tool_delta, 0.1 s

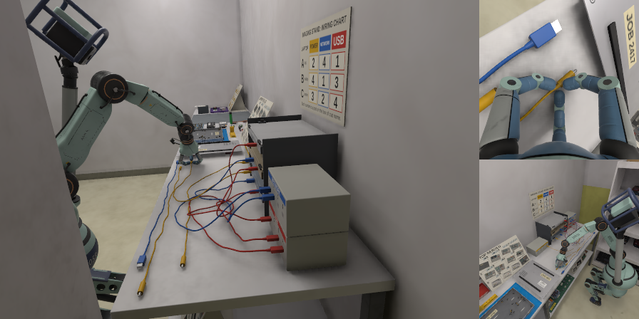R -266 443 1368, -5 86 50, 82 -25 51, 14, tips 0 -15 132, 14 7 132, -12 8 133. Base. Camera 448, -2 31 95, 100 6 0

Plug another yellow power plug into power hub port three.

R498499504500500500495t500505500i501501501m504497500 B500500500
